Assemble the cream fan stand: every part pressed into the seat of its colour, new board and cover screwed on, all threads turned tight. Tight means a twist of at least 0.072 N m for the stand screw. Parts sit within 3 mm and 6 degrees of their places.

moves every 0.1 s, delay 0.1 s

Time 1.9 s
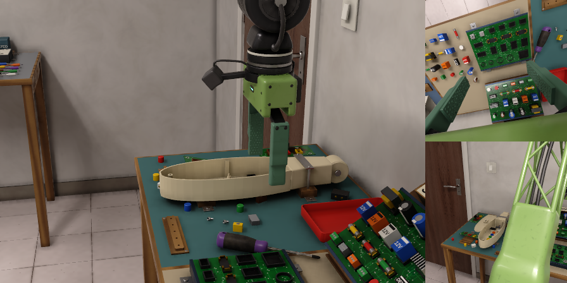C522 R520587450500600500481500598104e426457441

hold
B500502500
B500509500
B500518500
B500527500
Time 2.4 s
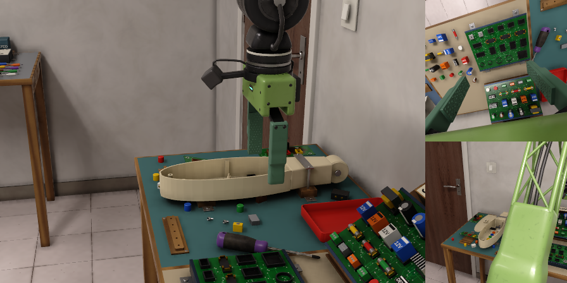C522 R520587453500600500481500598104e426457442

B500534500
B500541499
B500548499
B499554499
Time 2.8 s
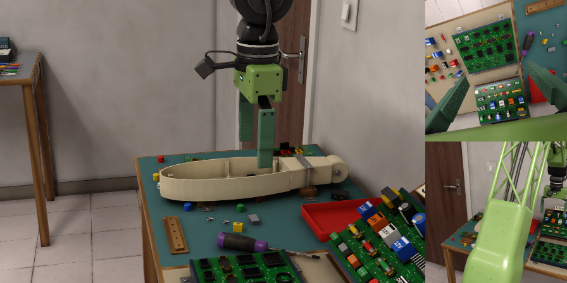C522 R517587468500600500481500598104e423457456

B499558500
B500561500
B500563499
B499564499
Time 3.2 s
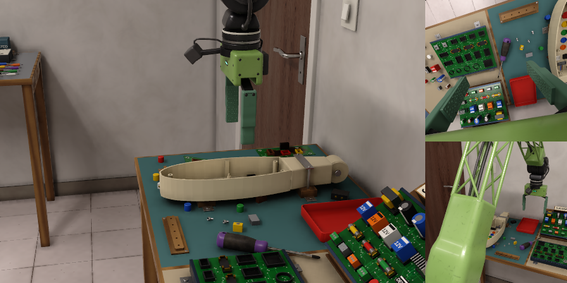C522 R512587494500600500481500598104e418457481

B499564499
B500563499
B500561499
B499557500
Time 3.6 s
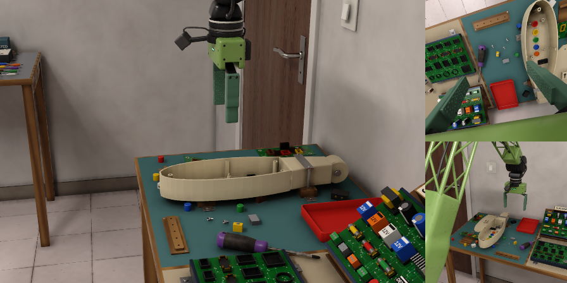C522 R506587521500600500482500598104e413457509

B499551500
B500545499
B500539499
B499532500
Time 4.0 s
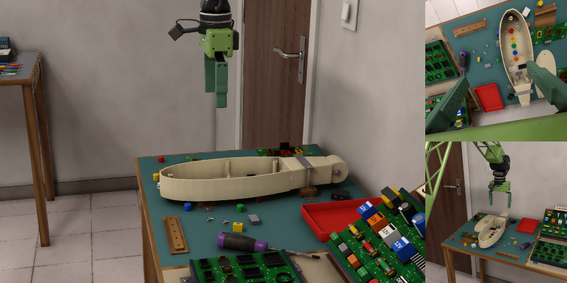C522 R502587542500600500482500598104e408457531

B499524500
B500516500
B500507500
hold
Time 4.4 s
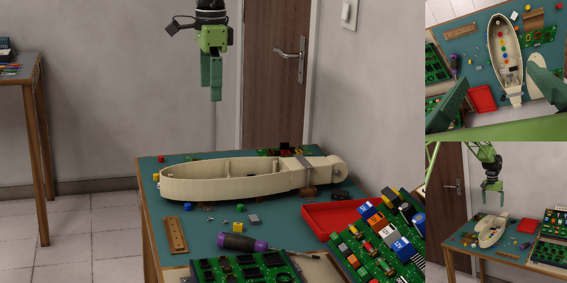C522 R500587551500600500482500598104e406457542

hold
hold
hold
hold
R500502500
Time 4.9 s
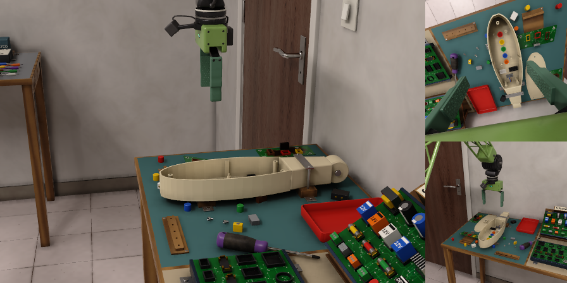C522 R500587551500600500482500598104e406457542

R500507500e500507500
R500514500e499515500
R500517500e499518500
R500513500e499514500
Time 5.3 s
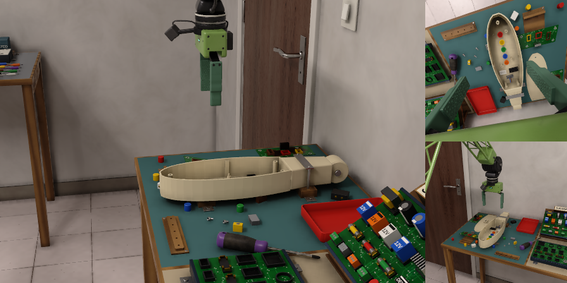C522 R500591551500600500482500598104e406461542

R500506500
hold
hold
hold
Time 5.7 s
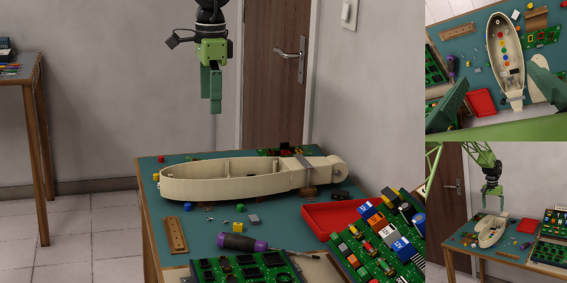C522 R500594551500600500482500598104e406464542

hold
R504509498500491500460
R508519495500480500460
R513529492500472500460
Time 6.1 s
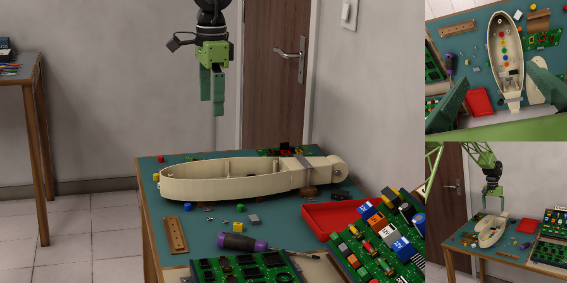C522 R501597551500600500472500596099e407465542

R514534491500466500460
R516537490500463500460
R517537490500462500463
R516537490500462500500
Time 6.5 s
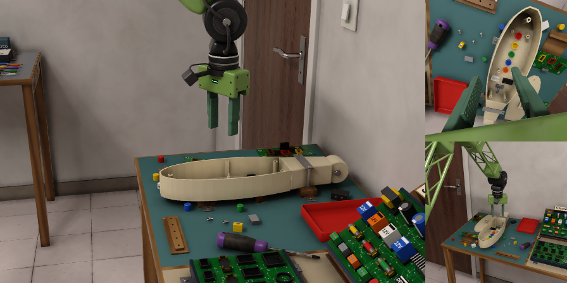C522 R507612546500600500428500569044e418473541

R516538490500462499500
R516538490500463499500
R515539491500465500500
R511545494500474500500
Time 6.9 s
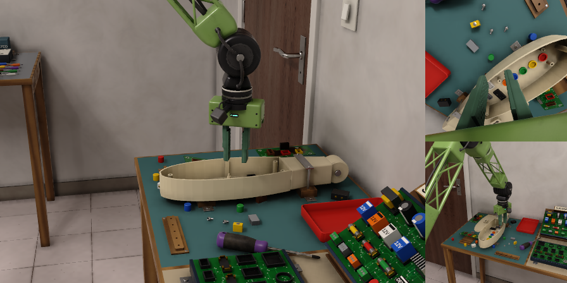C522 R515628542500600500402500519028e430483539

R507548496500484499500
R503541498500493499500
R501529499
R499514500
